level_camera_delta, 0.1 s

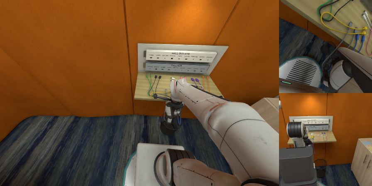R 196 603 277, -4 82 -57, 27 56 79, 0, tips 25 57 155, 27 74 157, 9 64 89, -14 61 79, -31 60 72. Base. Camera 1418, 0 74 67, 100 0 0

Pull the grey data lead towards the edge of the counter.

R500500500t500498498i499503498m500498508r500499504l501498504 B500500500
